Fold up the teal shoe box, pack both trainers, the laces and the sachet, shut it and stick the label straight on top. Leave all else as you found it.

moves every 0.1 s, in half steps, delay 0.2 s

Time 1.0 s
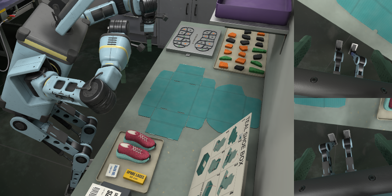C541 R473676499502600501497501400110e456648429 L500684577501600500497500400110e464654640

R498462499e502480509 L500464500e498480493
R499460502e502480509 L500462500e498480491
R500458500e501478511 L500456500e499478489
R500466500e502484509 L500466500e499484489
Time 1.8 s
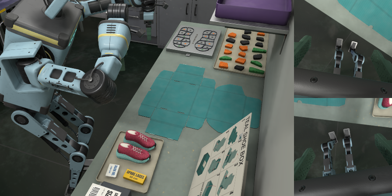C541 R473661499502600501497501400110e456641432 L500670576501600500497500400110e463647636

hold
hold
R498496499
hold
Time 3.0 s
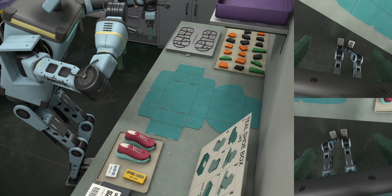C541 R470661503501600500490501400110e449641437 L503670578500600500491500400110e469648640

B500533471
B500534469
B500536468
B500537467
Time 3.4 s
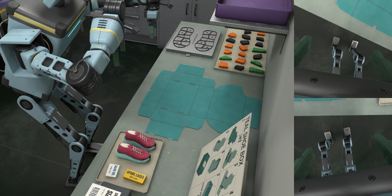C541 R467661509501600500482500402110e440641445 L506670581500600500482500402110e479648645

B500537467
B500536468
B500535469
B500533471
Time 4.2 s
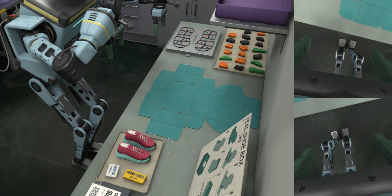C541 R463661522501600500464500407110e424641464 L515670585500600500464500407110e499648654

B500517485
B500513488
B500509492
hold
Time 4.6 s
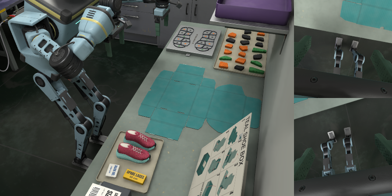C541 R462661525501600500459500409110e421641469 L517670586500600500459500409110e505648655

hold
hold
hold
hold
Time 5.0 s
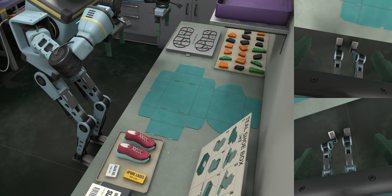C541 R462661525501600500459500409110e421641470 L518670586500600500459500409110e506648655

hold
hold
R499502502502502501500
R500502508506502502500
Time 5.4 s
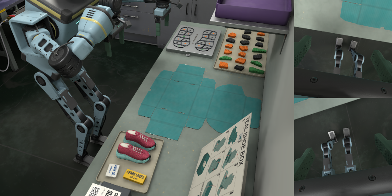C541 R462661525501600500459500409110e421641470 L518670586500600500459500409110e506648655

R500504515510504501500
R501506519512506501500e495498496
R500506523516508503500e495500496
R500504527520510504500e498504499
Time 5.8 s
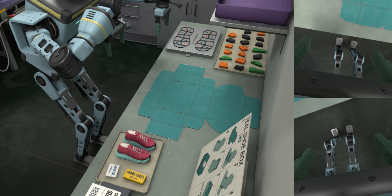C541 R462662528500600507456506411110e420641470 L518670586500600500459500409110e506648655

R501504534523514507500e495504496
R501502538525516507500e495504496
R500502542529518508500e492508493
R502498544533520510500e492508493
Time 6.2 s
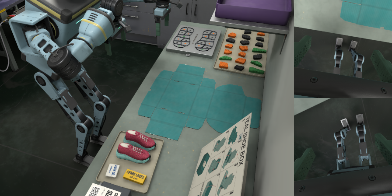C541 R462663536497597523447518417110e419642469 L518670586500600500459500409110e506648655

R505492547534524512500e492508493
R506486550537526515500e490506493
R508482550541528518500e490510493
R511476549542532521500e490514493
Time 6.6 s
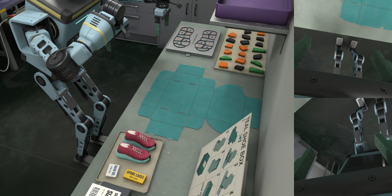C541 R463661546495587548431532435110e417644468 L518670586500600500459500409110e506648655

R517468549545534526500e490512493
R523462544546536528500e488510492
R531458538547540531500e488514492
R537452530551542534500e486514492
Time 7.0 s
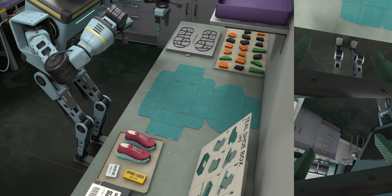C541 R467655557496565576412533467110e415646466 L518670586500600500459500409110e506648655

R546448520551544538500e486512492
R556446508553544540500e486512492
R564446494556546543500e484514491
R575450480557548548500e482514491
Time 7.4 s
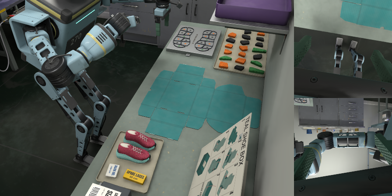C541 R477644561511533594401511508110e413649465 L518670586500600500459500409110e506648655

R580454467556548550500e485514494
R586460454560548553500e487514494
R589468445565546556500e491514495
R591480437568544559500
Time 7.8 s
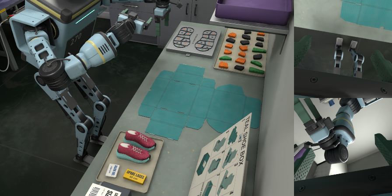C541 R494633554540500592415463537110e410651463 L518670586500600500459500409110e506648655

R590492428570544560500
R588508419571544563500
R582528411572542561500
R573546407571544558500
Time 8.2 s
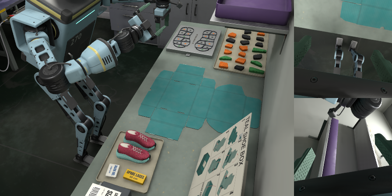C541 R514631538572483567457413525110e409654463 L518670586500600500459500409110e506648655

R566564403571546558500
R554580401569546558500
R538594405567546555500e499510502
R523604409563548554500e499508502
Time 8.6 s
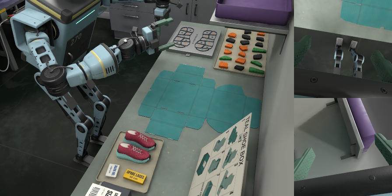C541 R529645517595494531501402479110e409658464 L518670586500600500459500409110e506648655

R509608413560550551500e501510502
R498602420557550548500e503506503
R489586424552550544500e507498504
R483568428546550541500e512490503
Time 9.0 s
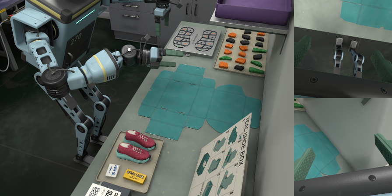C541 R531668497597525499518428433110e409660464 L518670586500600500459500409110e506648655

R476554439543550540500e513486504
R469544449541546539500e515482504
R465534463537542536500e513480506
R460532472534538535500e513484506
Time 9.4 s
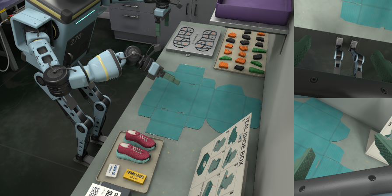C541 R526681483580556480505460408110e412657465 L518670586500600500459500409110e506648655

R459522482530534532500e515484506
R459518490528530531500e515486506
R461506497525526528500e513482506
R462506501523524528500e509482505
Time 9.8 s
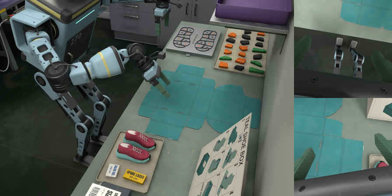C541 R517686479557579478486483402110e414654466 L518670586500600500459500409110e506648655

R463502504520520525500e511486505
R467498507517516522500e506486502
R469498508515514521500
R473496507513512518500
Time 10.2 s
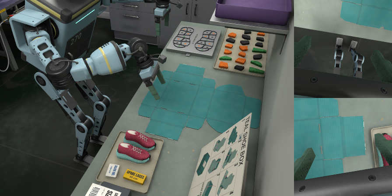C541 R509687480539591484473494404110e416651467 L518670586500600500459500409110e506648655

R479494506511510514500
R483496508509508511500
R488496507506504508500
R491498502503502505500
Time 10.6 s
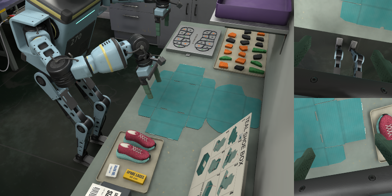C541 R504686481527596490465499406110e417649467 L518670586500600500459500409110e506648655

R496500501501502502500
hold
hold
R522526488498500493475 L532528497496500493485e499490518
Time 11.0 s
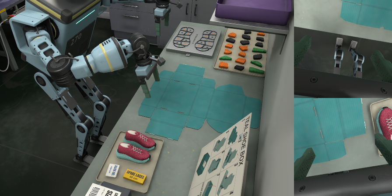C541 R503686482524597491464500407110e417649467 L518670586500600500459500409110e506648655

R545554476496500486460 L566558496494498484470e497484530
R552568471494500484460 L580568498493498481500e498500529
R552566471493500481460 L578568496491498481474e499520516
R550566473493500481462 L576568495491498481500e499530510
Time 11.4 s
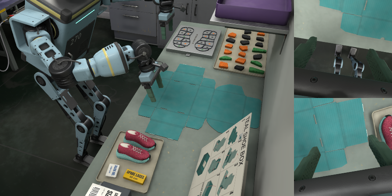C541 R511695478532594488464500407075e418654469 L529680585509600496460500409080e506647660

R552562471493500481460 L576566495491498481484
R556566471492500483472 L578566496491498481500
R562568472494500486469 L578568498492498479484
R567568472494500486500e540528543 L578568496492498479500
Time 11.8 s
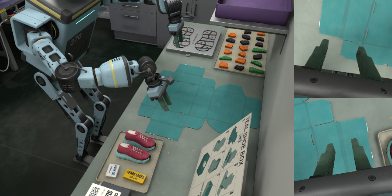C541 R522709471543589483464500407018e422661472 L545695584523597490461500408050e505653661

R562562474496500486500e542524548 L576566495491498481482
R538538484496500491500 L574566488492498479500
L572570483490498476478
L569568478490498476500
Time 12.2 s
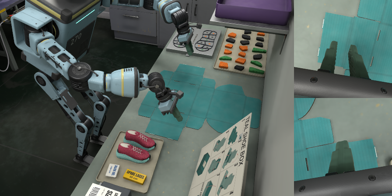C541 R534722467550584481464500407000e430667481 L562709583537592485463500407018e504661658

L562564479490498476500
L539540487
L514514496
L502500499499500498500
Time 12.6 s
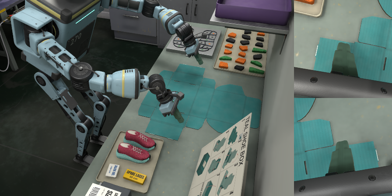C541 R534722466551584481464500407000e430667481 L575722579550585481464500407000e503668652

hold
R502504499 L502504501
R513524491 L510516495
R523544484 L518530487
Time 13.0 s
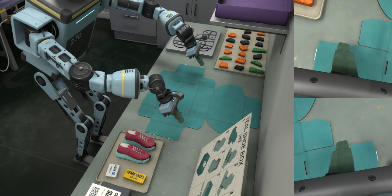C541 R534722466551584480464500407000e430667482 L575722579551584480464500407000e503668652

R528552481 L523538484
R532546491501498498500 L523536486
R513538491500500500500 L522536488
R493528494 L520534487
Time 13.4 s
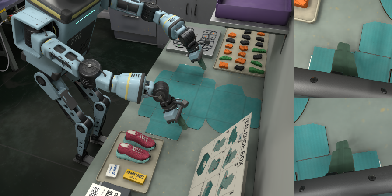C541 R540732463551584482465501406000e440669496 L580730576550584480464500407000e502671644

R493518496498502499500 L509528492
R497512497 L497520497
R497514497 L496518501
L498520501
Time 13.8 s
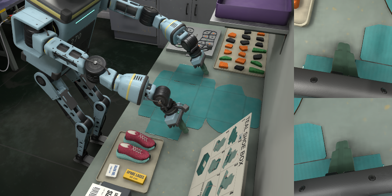C541 R539735463552583481464501407000e441670499 L582735574551584480464500407000e500673638

hold
L498518501
hold
hold
R490508499501500504500 L493516504
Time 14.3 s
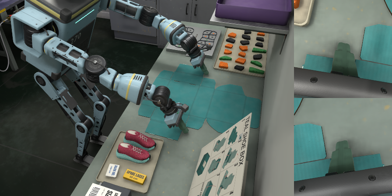C541 R539735463552583480464500407000e441671499 L582735574552583480464500407000e500674638

R476508503 L486514506503500505500
R461508513501500504500 L481512509
R451508525 L476510512505500506500
R444510536 L468510518
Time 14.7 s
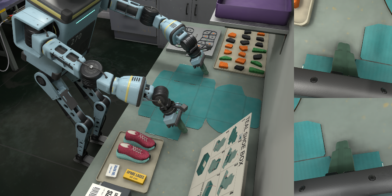C541 R536735463552583480464500407000e434673488 L581735574551583480464500407000e501674640

R440510543e445502444 L457510527
R437510546501500504500 L450510537
R437508546 L441510543
R436510548 L437510546
